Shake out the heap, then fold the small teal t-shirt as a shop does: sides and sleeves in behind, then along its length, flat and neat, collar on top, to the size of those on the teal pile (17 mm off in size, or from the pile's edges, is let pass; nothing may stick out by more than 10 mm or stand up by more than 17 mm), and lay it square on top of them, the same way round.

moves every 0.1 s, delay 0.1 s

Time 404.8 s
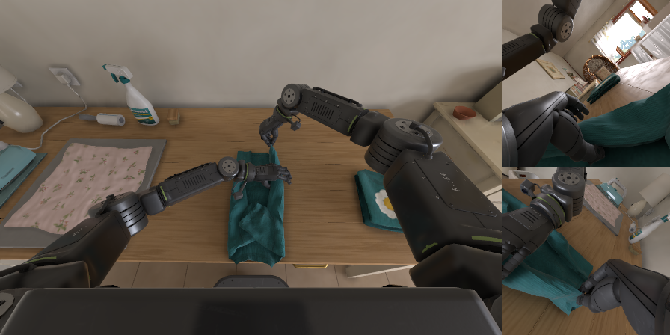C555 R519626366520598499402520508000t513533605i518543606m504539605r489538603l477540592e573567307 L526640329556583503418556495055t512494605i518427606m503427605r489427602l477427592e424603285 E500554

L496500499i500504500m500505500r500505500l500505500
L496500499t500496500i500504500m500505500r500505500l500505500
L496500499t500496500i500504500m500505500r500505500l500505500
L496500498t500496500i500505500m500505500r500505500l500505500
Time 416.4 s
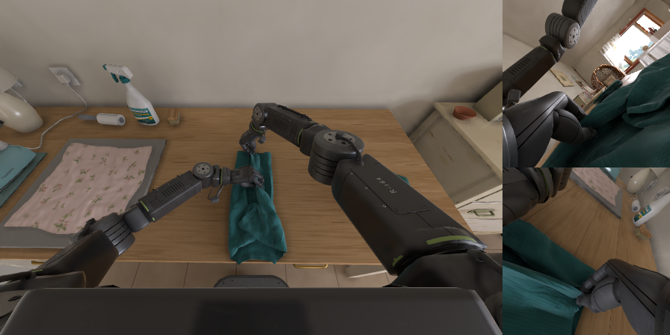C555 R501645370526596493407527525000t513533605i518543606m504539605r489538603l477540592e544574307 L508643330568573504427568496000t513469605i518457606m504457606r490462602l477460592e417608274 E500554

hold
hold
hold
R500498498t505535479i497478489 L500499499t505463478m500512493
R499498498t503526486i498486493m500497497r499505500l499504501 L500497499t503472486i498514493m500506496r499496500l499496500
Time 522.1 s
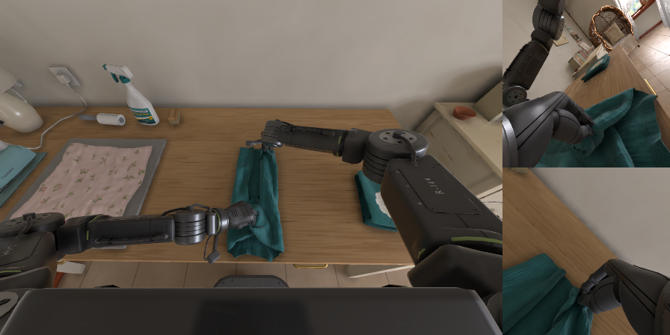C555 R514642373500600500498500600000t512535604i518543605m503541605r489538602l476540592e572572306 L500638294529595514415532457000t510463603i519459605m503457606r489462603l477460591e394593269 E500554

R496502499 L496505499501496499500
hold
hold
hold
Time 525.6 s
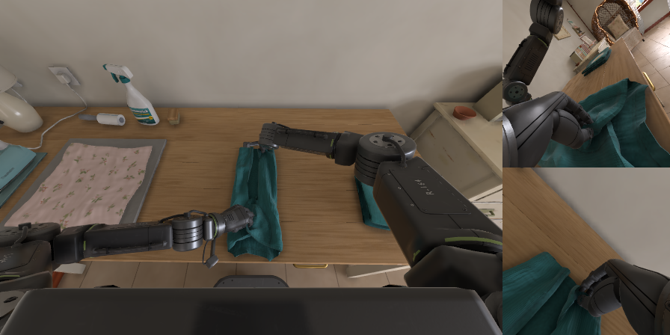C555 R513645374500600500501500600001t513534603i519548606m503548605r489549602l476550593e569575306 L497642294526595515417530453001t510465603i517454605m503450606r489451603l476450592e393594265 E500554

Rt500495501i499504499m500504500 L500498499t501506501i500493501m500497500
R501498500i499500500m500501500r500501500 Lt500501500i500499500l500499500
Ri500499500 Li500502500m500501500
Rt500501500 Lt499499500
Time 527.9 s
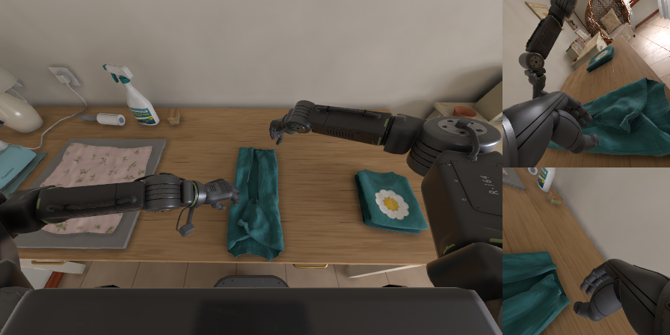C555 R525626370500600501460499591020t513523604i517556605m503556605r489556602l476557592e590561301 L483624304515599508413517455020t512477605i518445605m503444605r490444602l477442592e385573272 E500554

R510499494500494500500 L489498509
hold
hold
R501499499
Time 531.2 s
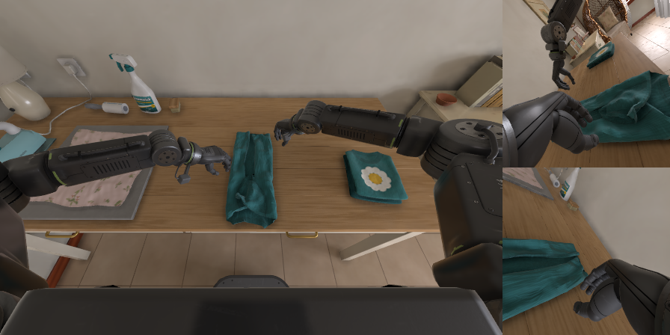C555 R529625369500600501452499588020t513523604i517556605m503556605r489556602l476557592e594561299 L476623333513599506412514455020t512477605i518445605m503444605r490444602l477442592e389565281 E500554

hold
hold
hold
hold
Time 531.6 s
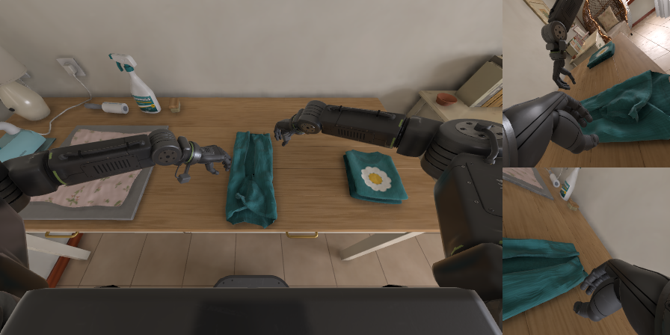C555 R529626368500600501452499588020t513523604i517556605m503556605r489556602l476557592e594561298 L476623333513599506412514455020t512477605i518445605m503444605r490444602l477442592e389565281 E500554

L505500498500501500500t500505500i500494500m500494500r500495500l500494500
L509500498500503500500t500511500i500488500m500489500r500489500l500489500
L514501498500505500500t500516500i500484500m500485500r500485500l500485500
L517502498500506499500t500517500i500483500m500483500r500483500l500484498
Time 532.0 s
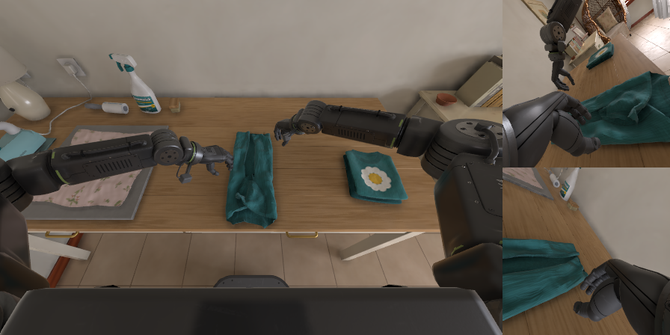C555 R529625368500600501452499588020t513523604i517556605m503556605r489556602l476557592e594561299 L478623333513599506411514456036t512485605i518436605m503436605r490436602l477434592e390566282 E500554

L519503497501507499500t500518500i500483500m500483500r500483500l500486496
L521505497501508499500t500517499i500487500m500483500r500486500l500488495
L522506497501509499500
L523507497500509499500i500495499r500494500
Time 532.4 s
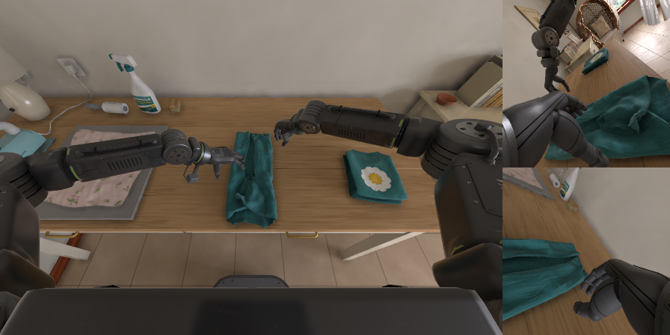C555 R529625368500600501452499588020t513523604i517556605m503556605r489556602l476557592e594561299 L484624332514599505408515464079t512507604i518415605m503414606r490415602l476416588e393567285 E500554

L523508496500509499500
L523509496500510499500l500498499
L522511496501510499500
L522511496501510499500
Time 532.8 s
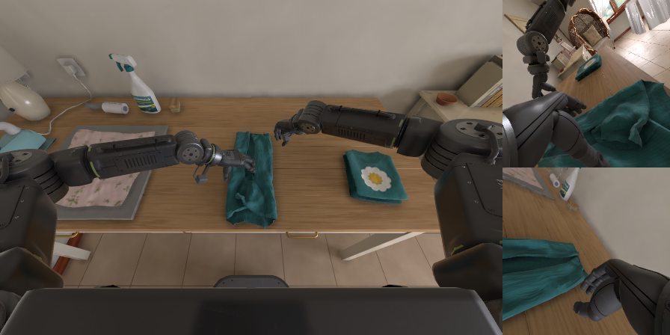C555 R529625368500600501452499588020t513523604i517556605m503556605r489556602l476557592e594561299 L491627332516599504405516473081t512510603i518412605m503411605r490411602l477414587e399570290 E500554

L521512495501510500500
L521513495500510500500
L519514495500509500500
L515514495500508500500
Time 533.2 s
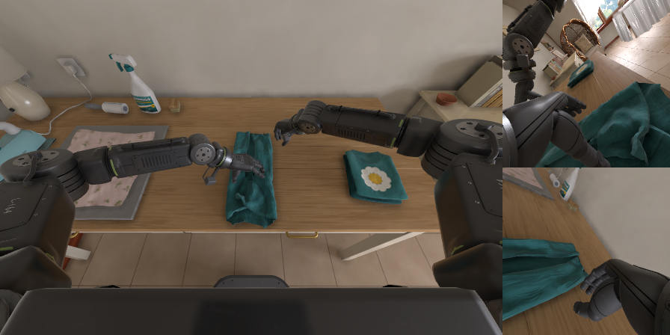C555 R529625368500600501452499588020t513523604i517556605m503556605r489556602l476557592e594561299 L498631330516599503403517484081t512510603i518412605m503411605r490411602l476413586e405573293 E500554

L509514494501506500500e511508504
L504514492e506506501
L501513490e502505499
L500511490500501500500e501504499
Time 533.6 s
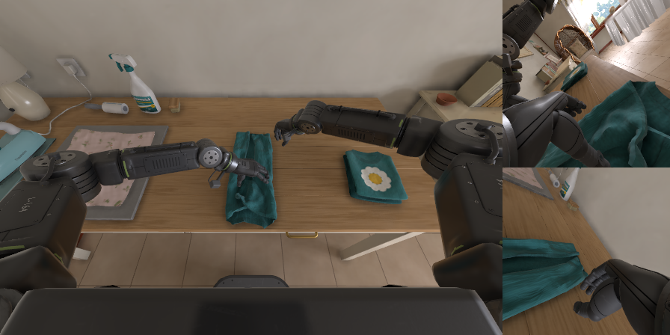C555 R529626368500600501452499588020t513523604i517556605m503556605r489556602l476557592e594561298 L502636329517599502402517492081t512510603i518412605m503411605r490411602l476413586e409576295 E500554

L500507492e500503499
Le501504499
hold
hold
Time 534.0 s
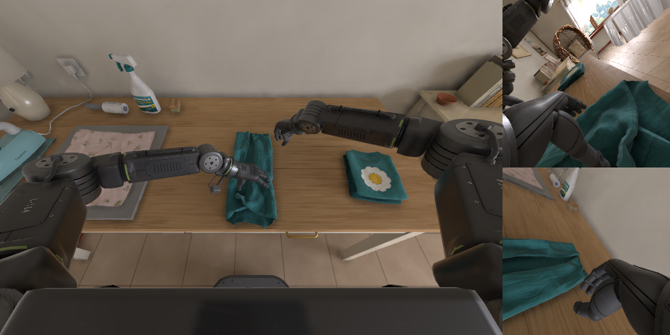C555 R529625368500600501452499588020t513523604i517556605m503556605r489556602l476557592e594561299 L502639326517599501402517493081t512510603i518412605m503411605r490411602l476413586e409577294 E500554

hold
hold
hold
L499500499
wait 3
L499499497
L499500494
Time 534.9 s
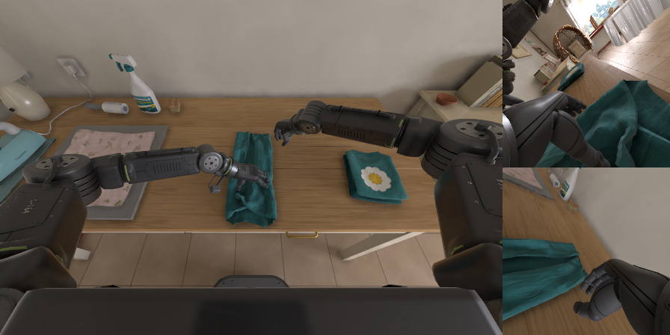C555 R529625368500600501452499588020t513523604i517556605m503556605r489556602l476557592e594561299 L502640326517599501402517493081t512510603i518412605m503411605r490411602l476413586e409578294 E500554

L498500491
L498501490
L498501489
L498501488
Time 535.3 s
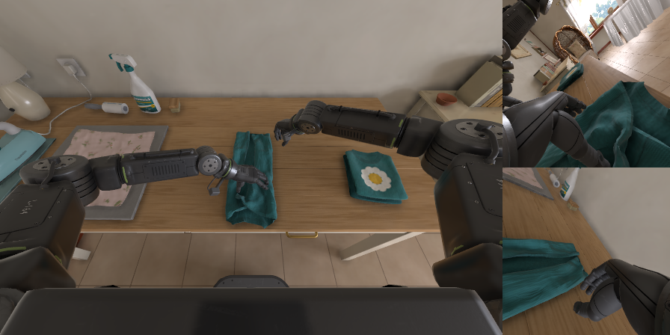C555 R529625368500600501452499588020t513523604i517556605m503556605r489556602l476557592e594561299 L501640324517599501402517493081t512510603i518412605m503411605r490411602l476413586e407578293 E500554

L498501488
L499501488
L499502490
L500503490500500501500
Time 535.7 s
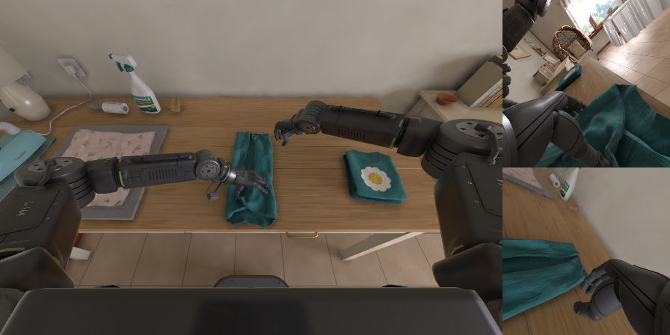C555 R529625368500600501452499588020t513523604i517556605m503556605r489556602l476557592e594561299 L501640321517599501402517493081t512510603i518412605m503411605r490411602l476413586e406578292 E500554

L500504491500500503500
L501504492499501504500
L501504493499501505500
L501504493500501505500e506496506
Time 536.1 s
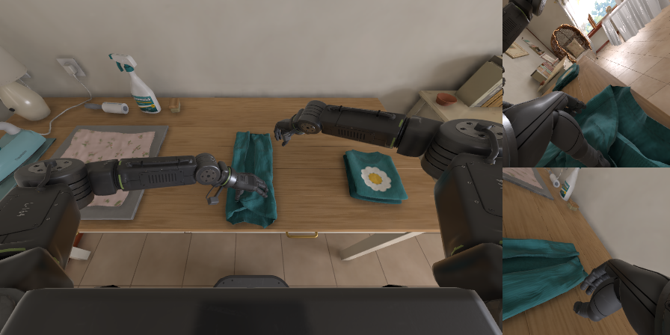C555 R529625368500600501452499588020t513523604i517556605m503556605r489556602l476557592e594561299 L501642318514599501401514493081t512510603i518412605m503411605r490411602l476413586e406578292 E500554

L501504494500501505500
L501504494500502505500
L501504496500502504500
L501504496500501504500
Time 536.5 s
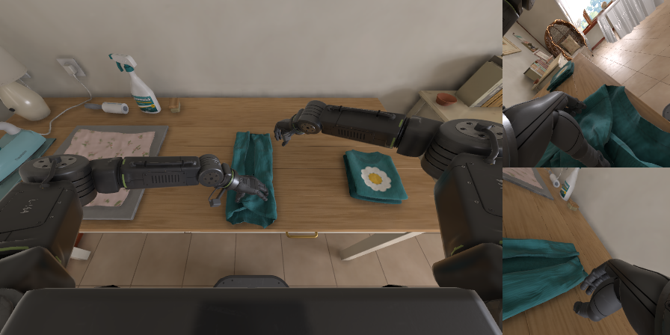C555 R529626368500600501452499588020t513523604i517556605m503556605r489556602l476557592e594561299 L501643317509600501401509494081t512510603i518412605m503411605r490411602l476413586e408577294 E500554

L501504497500501504500
L501504497500501504500
L501504498500501503500
L500504498500501503500
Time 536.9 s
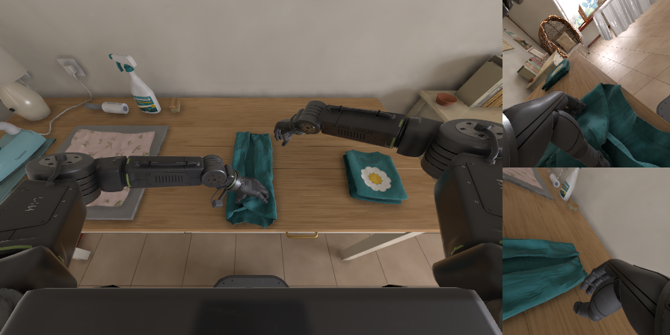C555 R529626368500600501452499588020t513523604i517556605m503556605r489556602l476557592e594561299 L501645316504600500400504496081t512510603i518412605m503411605r490411602l476413586e409577295 E500554

L500503498500501503500
L500502499
hold
hold
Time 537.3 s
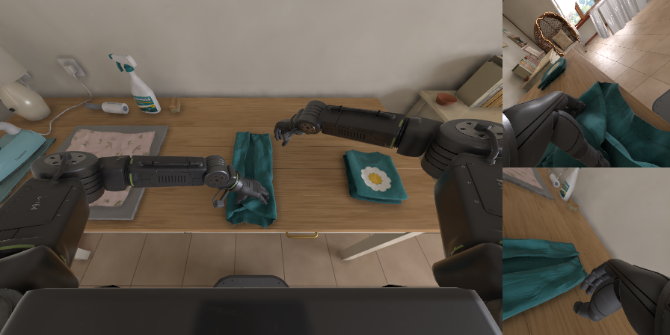C555 R529626368500600501452499588020t513523604i517556605m503556605r489556602l476557592e594561299 L501646315501600500400501497081t512510603i518412605m503411605r490411602l476413586e411577296 E500554

L500500499
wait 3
L500500499
L500501499
L500502499
L500502499
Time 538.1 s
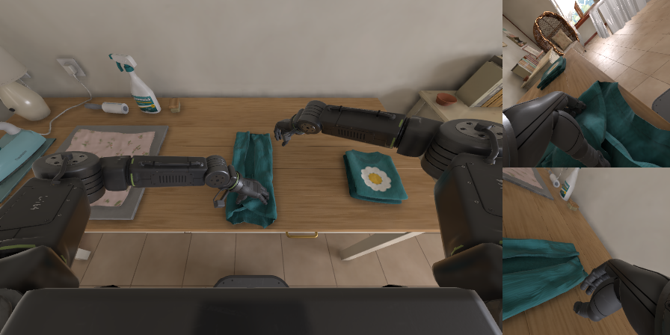C555 R529626368500600501452499588020t513523604i517556605m503556605r489556602l476557592e594561299 L501647316500600500400500497081t512510603i518412605m503411605r490411602l476413586e411578296 E500554

L500502499
L500502499
hold
Lt500499500
hold
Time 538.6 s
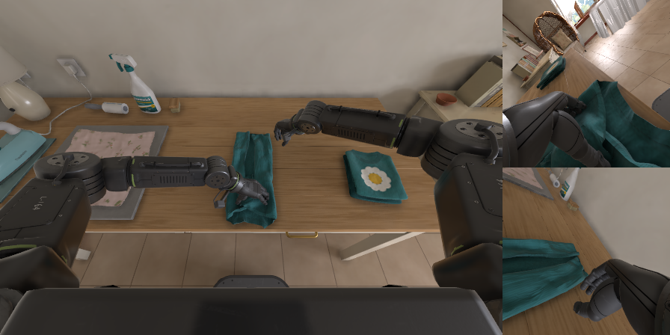C555 R529626369500600501452499588020t513523604i517556605m503556605r489556602l476557592e594561299 L501647316500600500400500497081t513510603i518412604m503411605r490411602l476413586e411578296 E500554

hold
L500501498
hold
L500501496
L500501495t501498500
L500501493
L500501491t501498500
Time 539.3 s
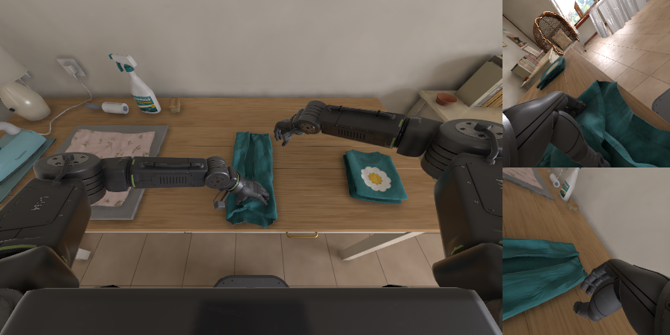C555 R529626368500600501452499588020t513523604i517556605m503556605r489556602l476557592e594561299 L501647315500600500400500497081t512510603i518412604m503411605r490411602l476413586e411578296 E500554

L500501490t501497500m501501499
L500501488t502497501
L500501487t502497501m501501500
L499501487
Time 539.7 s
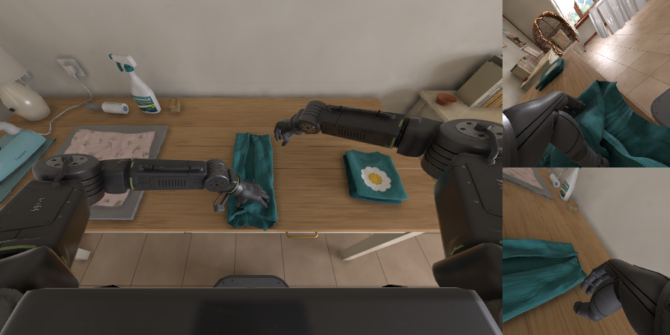C555 R529626368500600501452499588020t513523604i517556605m503556605r489556602l476557592e594561299 L501647313500600500400500497081t512508603i518411604m503411604r490411602l476413586e410579295 E500554

L499501487
L499501486
L500502486
L500501486t503499500
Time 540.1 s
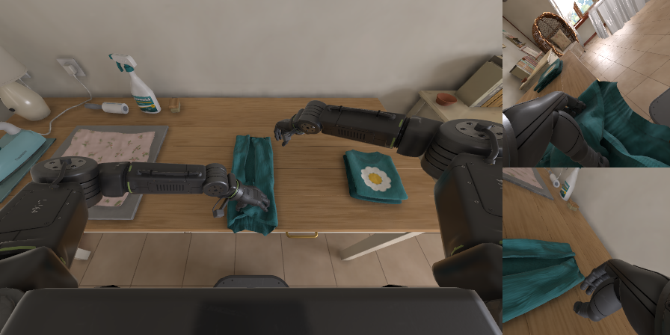C555 R529626368500600501452499588020t513523604i517556605m503556605r489556602l476557592e594561299 L501647309500600501400500497081t512507603i518411604m503411605r490411602l476413586e409579294 E500554

L500501487m500501501
L499501488
L499502490t503498501
L500502491
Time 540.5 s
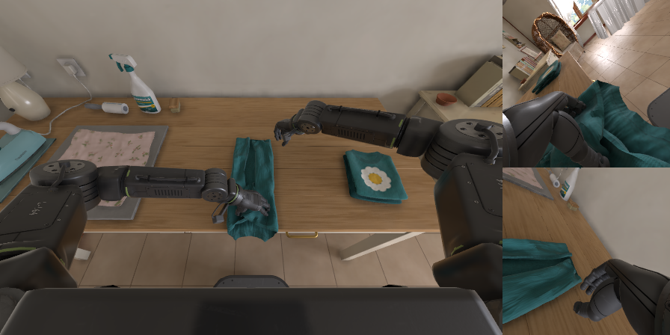C555 R529626368500600501452499588020t513523604i517556605m503556605r489556602l476557592e594561299 L501647305500600501400500497081t513506603i518411604m503411605r490411602l476413586e408581293 E500554

L500501492
Lt502499500
Lm501501500
L499502497
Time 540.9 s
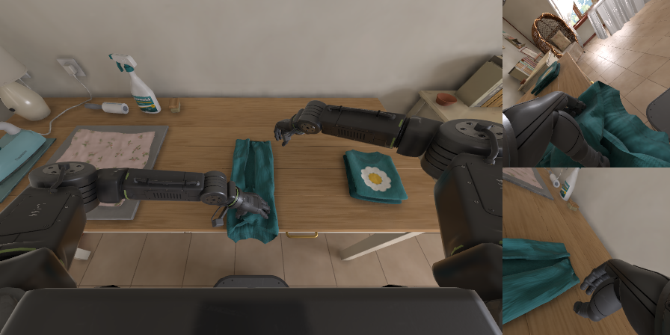C555 R529626368500600501452499588020t513523604i517556605m503556605r489556602l476557592e594561299 L501647303500600501400500497081t513507603i518411604m503411605r490411602l476413586e408581292 E500554

hold
hold
hold
hold
hold
hold
Lm501501501
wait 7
Lm500502500
hold
hold
hold
hold
hold
L500494498
L500487499m501501500
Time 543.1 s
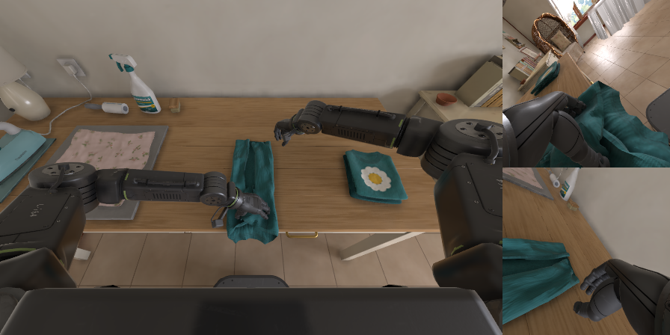C555 R529626368500600501452499588020t513523604i517556605m503556605r489556602l476557592e594561299 L501647303501600500400501497081t513507603i518411604m503411605r490411602l476413586e408581292 E500554

L500480499
L500479500t500501501m500499500
L500484499t498503500
Lt498503500
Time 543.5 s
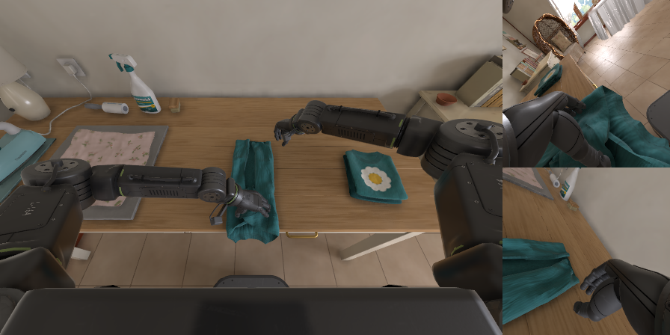C555 R529625368500600501452499588020t513523604i517556605m503556605r489556602l476557592e594561299 L501642303501600500400501497081t514507604i518411604m504412605r490411602l476413586e407579292 E500554

L500497499
hold
hold
R498500501t500494500i500506500m500506500r500506500l500507500 L497494506500497500500t500491501i500505501m500505500r500506500l500504502
R496500502t500490500i500510500m500510500r500510500l501510500 L495489514500493500500t500485501i500511501m500511500r500511500l500508504
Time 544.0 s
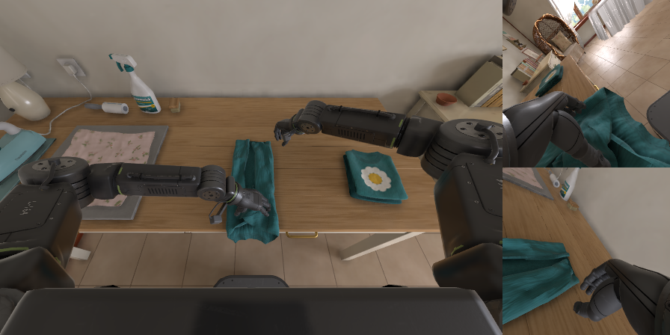C555 R529626368500600501452499588021t513523604i517556605m503556605r489556602l476558592e594561299 L501640303500600500400500497081t513509604i518412605m504412605r490411602l477413586e407578293 E500554

R494501505500501500500 L492483522500489500500t500486501i500513501m500511500r500512500l500508504
R493501506l500504500 L490480528500487500500t500489500i500511500m500511500r500512500l500507503
R492502507 L488479533500485501500t500491500i500510500m500512500r500512500l500509502
R491502508500501500500 L488479537500483501500t500495500i500509500m500510500r500505500l500510501
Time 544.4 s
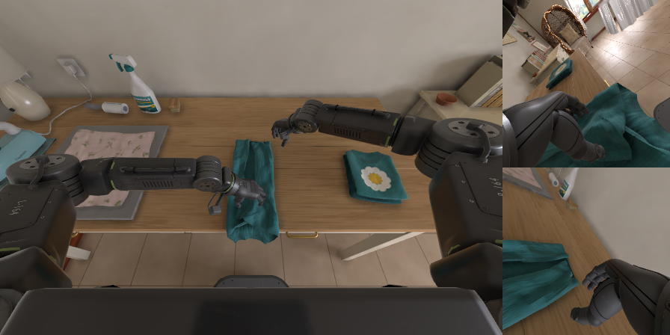C555 R528626370500600501453499588039t513514604i517565605m503566605r489566602l477567592e592561300 L499636309500600500401500487056t513494605i518426606m504424605r490425602l477422591e405576292 E500554

R491503509500502500500 L488483542500481500500t500496500i500504500m500505500r500505500l500506500
R490504509 L488488545500480500500l500503500e501491504
R490504510500502500500 L487493550500479500500t500488498i500505499m500503499
R489505510500502500500 L487496554500478500500t500500499i500502500m500501500
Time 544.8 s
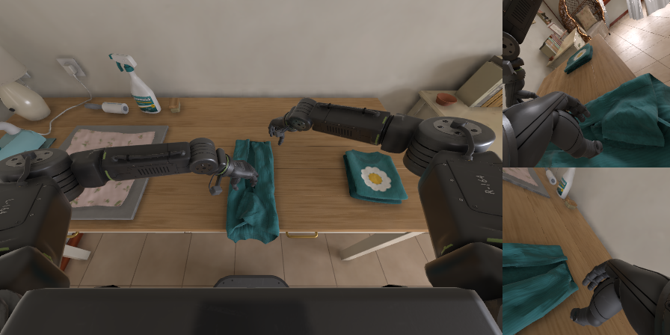C555 R524627374500600500454500589040t513513604i517566605m503566605r489566602l477567592e588562302 L494630325500600499407500464041t513487605i518433606m504433606r490433602l477432592e403573293 E500554

R490505511500502500500 L487498557501477500500t500502500
R490506511500502500500 L487499559501477500500i500498500
R490506511500502500500 L489500559501477500500
R490506511 L491500560501477500500t500501500
